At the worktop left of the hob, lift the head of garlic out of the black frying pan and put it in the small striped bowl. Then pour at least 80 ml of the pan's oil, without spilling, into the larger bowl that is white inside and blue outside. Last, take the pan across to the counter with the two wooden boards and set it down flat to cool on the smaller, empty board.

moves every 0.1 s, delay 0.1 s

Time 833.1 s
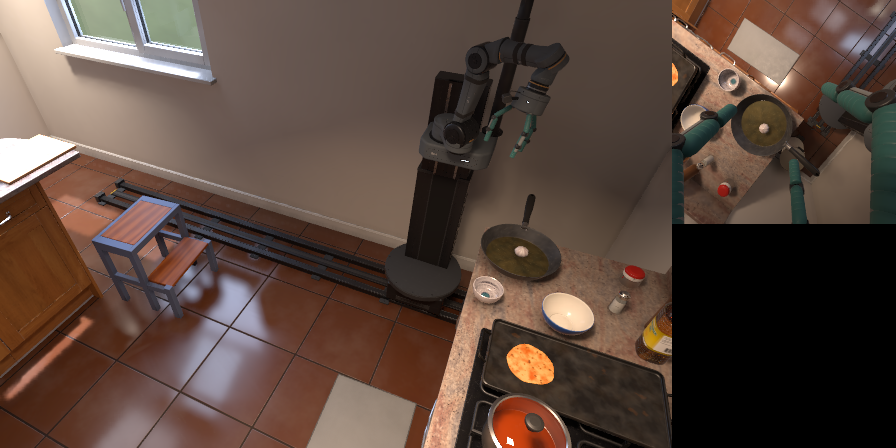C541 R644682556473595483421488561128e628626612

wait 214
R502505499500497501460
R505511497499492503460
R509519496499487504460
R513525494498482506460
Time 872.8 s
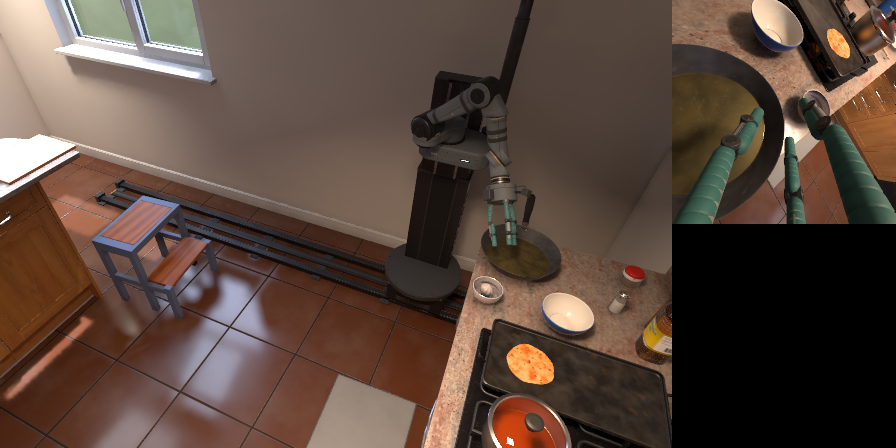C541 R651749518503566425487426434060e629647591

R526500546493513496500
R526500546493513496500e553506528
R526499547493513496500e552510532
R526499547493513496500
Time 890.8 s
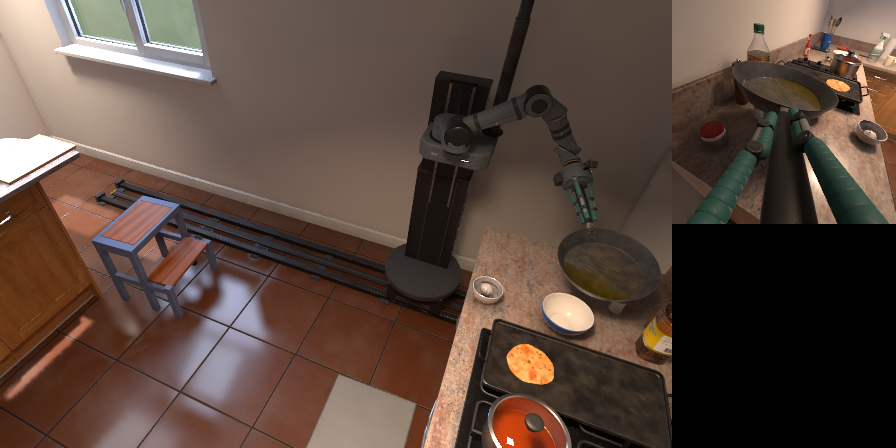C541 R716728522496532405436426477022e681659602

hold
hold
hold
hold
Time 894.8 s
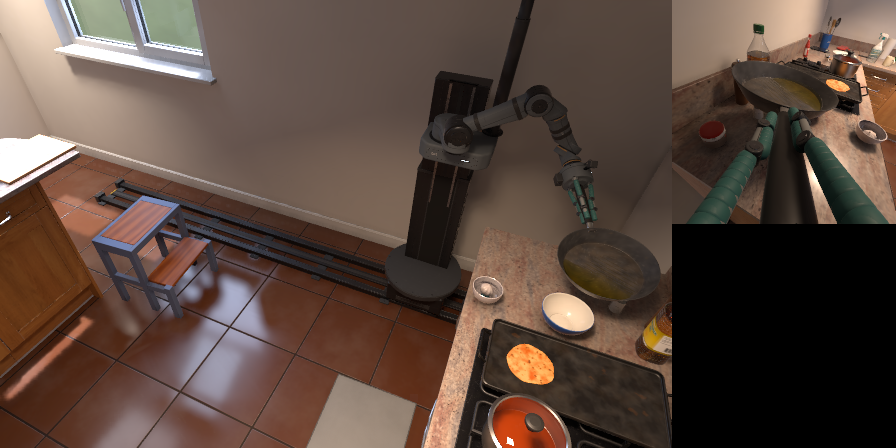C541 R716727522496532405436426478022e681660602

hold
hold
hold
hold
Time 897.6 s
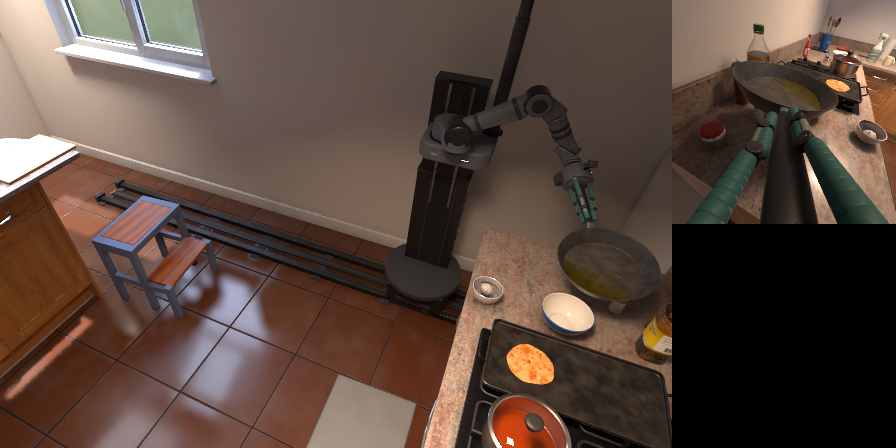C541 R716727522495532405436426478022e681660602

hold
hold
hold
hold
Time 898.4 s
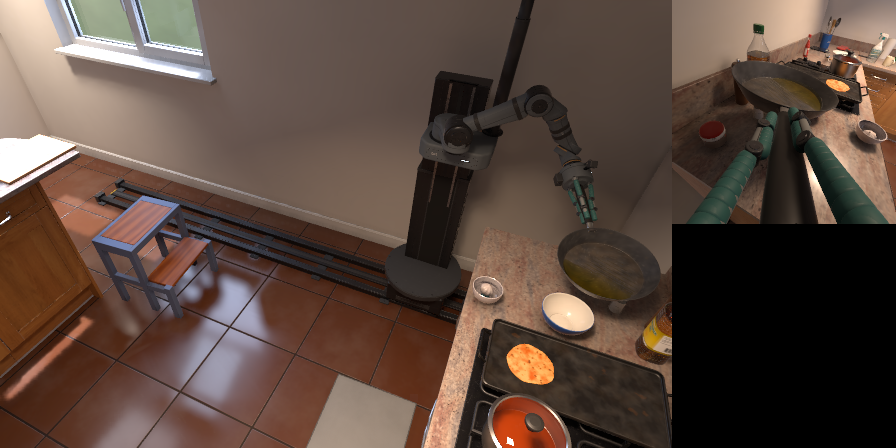C541 R716727522495532405436426478022e681660602

R497492499498500496500
R495489498500501494500
R493486497500501493500
R492486495500501493500
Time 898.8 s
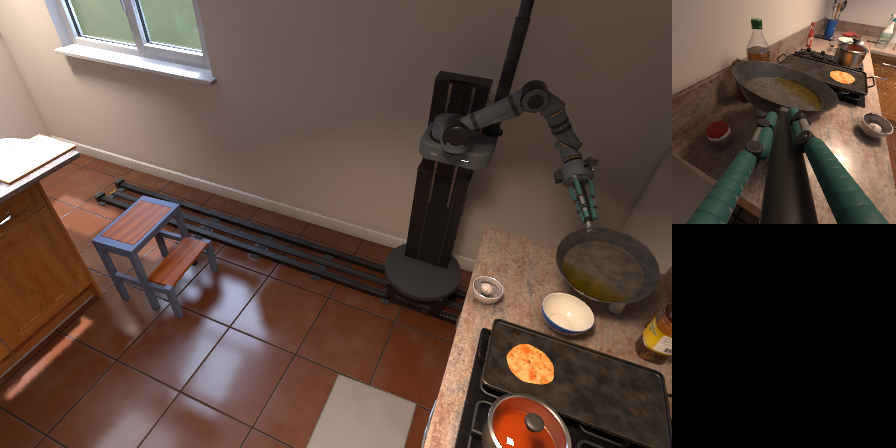C541 R715725522498540408431433472022e677655602

R492487495500501493500
R492488495500502494500
R493489495499502494500
R494489496497501495500
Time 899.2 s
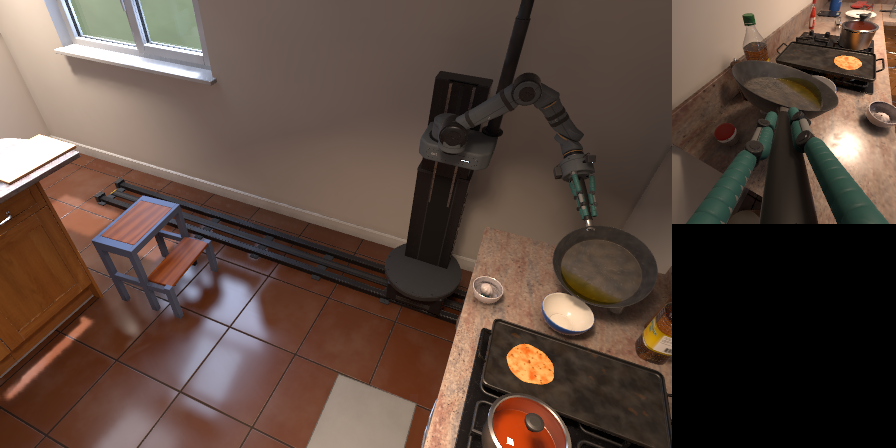C541 R712721519503549413423445467022e667648600

R495488497497500496500
R495488498497500497500
R495489498497501498500
R496490497496501498500
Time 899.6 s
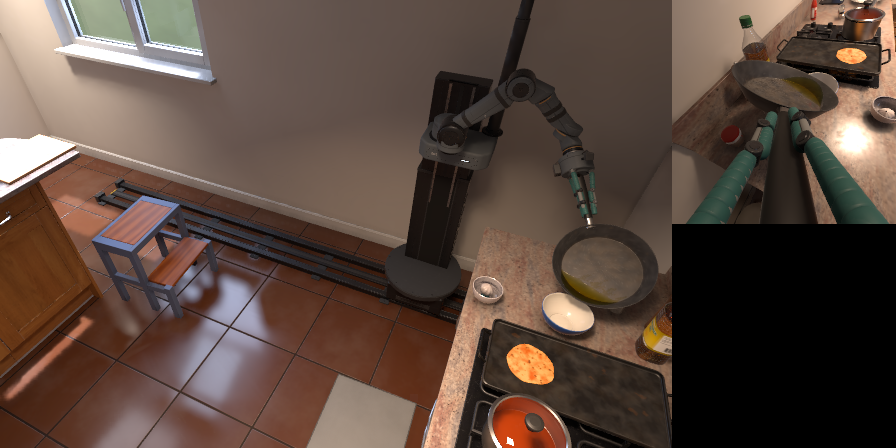C541 R710717518506553416420452464022e661644599

R497491497496500498500
R497491498496500498500
R495491498497501498500
R496491498497501498500
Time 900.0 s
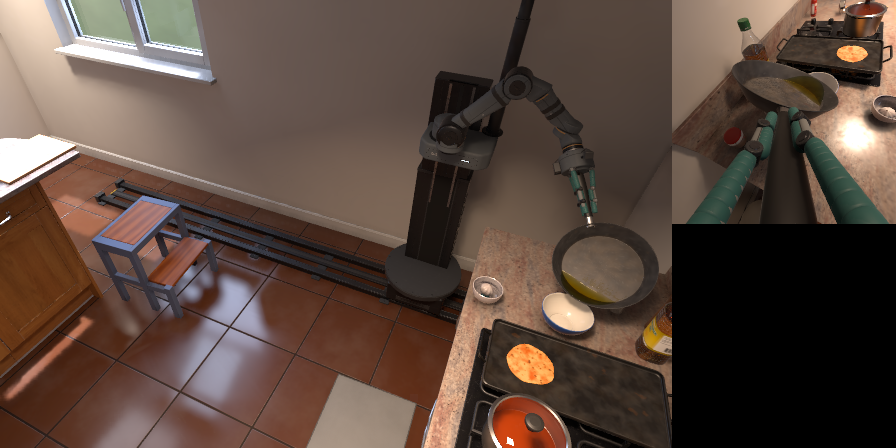C541 R708715517507555417418456463022e658642599

R498491498496500498500
R497492498495500498500
R496492498496500498500
R496491498497500498500
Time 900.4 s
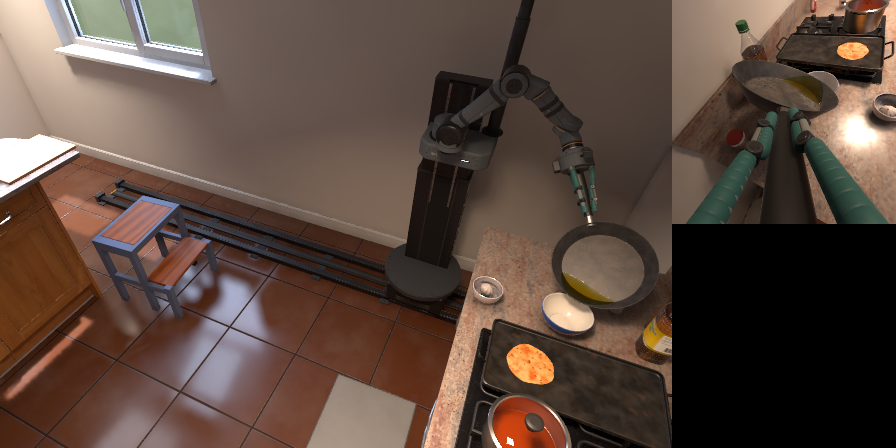C541 R708713516510557418417459462022e655640598

R496491497497501498500
R497492498496501498500
R497492498496501497500
R496491498
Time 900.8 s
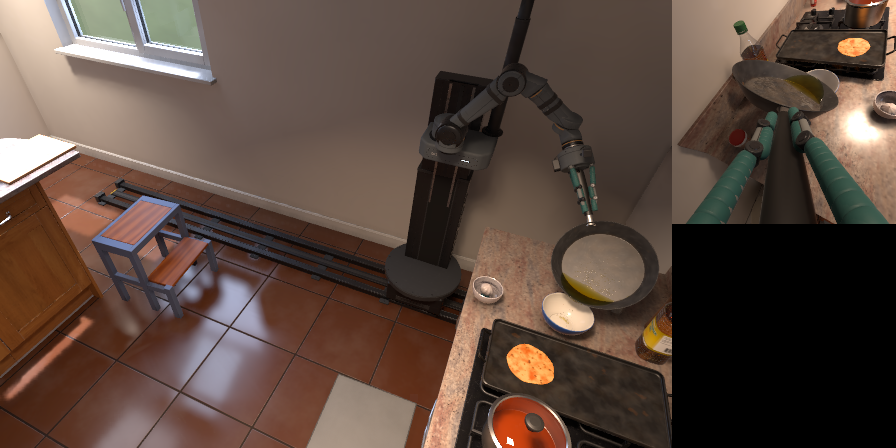C541 R706711514511559420416463461022e652639598

R495492498497500498500
R496492498497500498500
R497491498497500498500
R496491497496501498500
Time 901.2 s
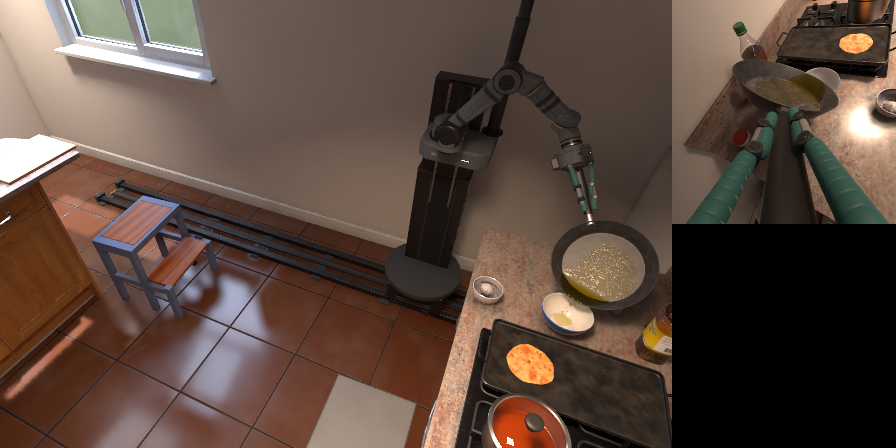C541 R704709513514561422415467459022e649637598

R497492497496501498500
R496492497497501498500
R496491498497500497500
R497490497496500497500
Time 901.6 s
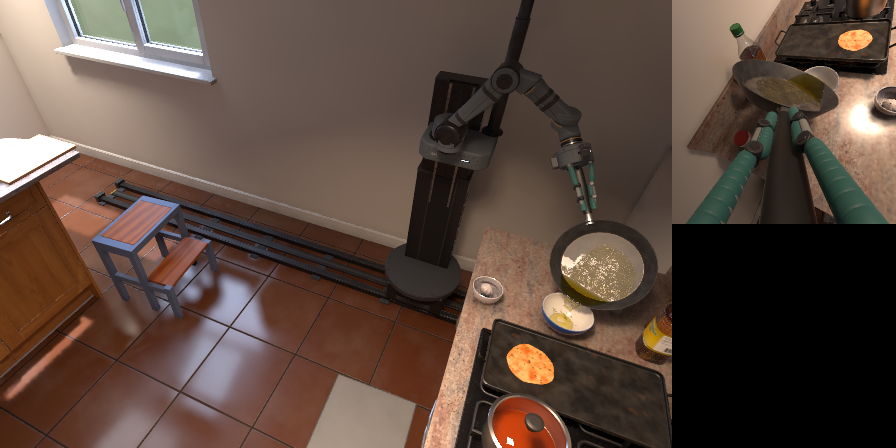C541 R703707512515563424413471459022e647636598

R495492497496501498500
R495493498498501498500
R497491497497500497500
R496491497496500497500
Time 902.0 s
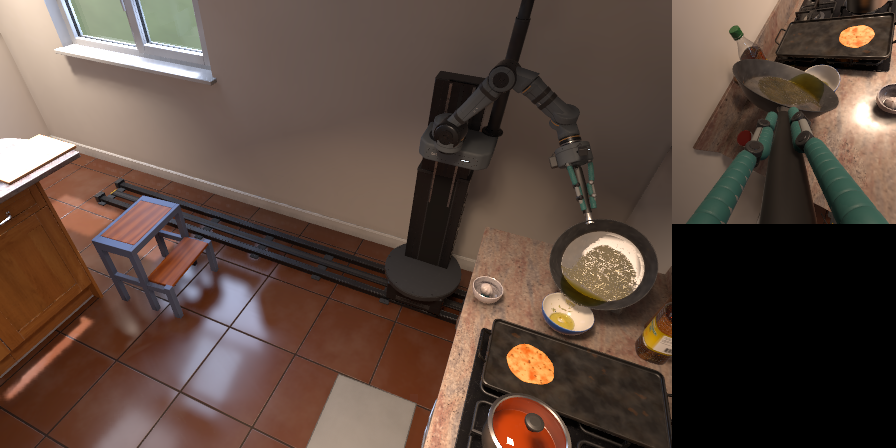C541 R702705511517564426413475458022e644635597

R495492497497501498500
R496492497498500498500
R497490496497500497500
R495490495496500497500
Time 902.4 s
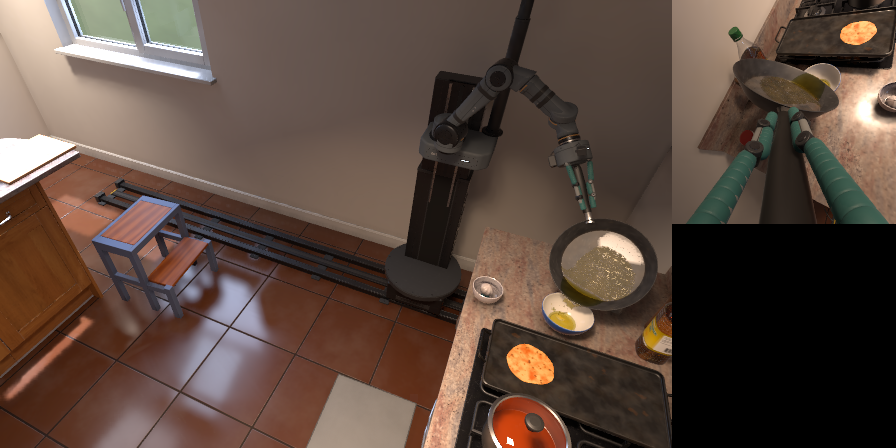C541 R700704509520566427412479457022e642634597

R493491496498501497500
R493491495499501497500
R495490494498501497500
R494490495497501497500
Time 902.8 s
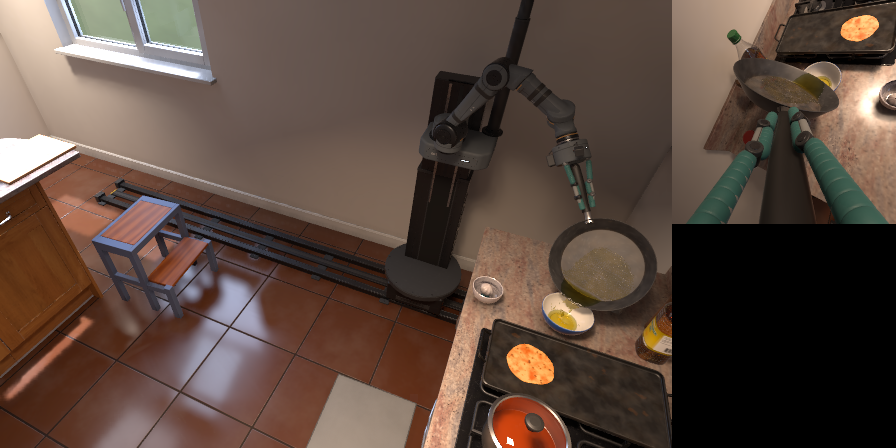C541 R698702508522568430411484457022e639633597

R493489495497501496500
R494490495497500496500
R495491495497500497500
R496492496498501498500
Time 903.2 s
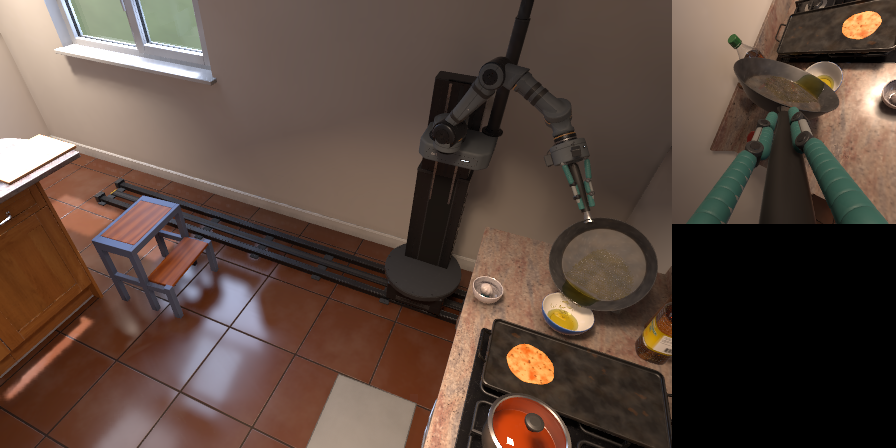C541 R696700506526568431411490456021e636633596

R497492497
R498493497496500498500
hold
hold
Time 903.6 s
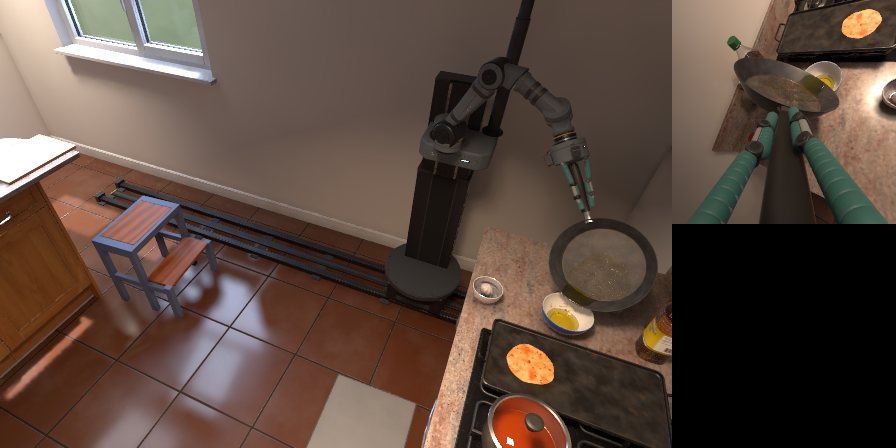C541 R695699505526569432410491456021e635632596

hold
hold
hold
hold
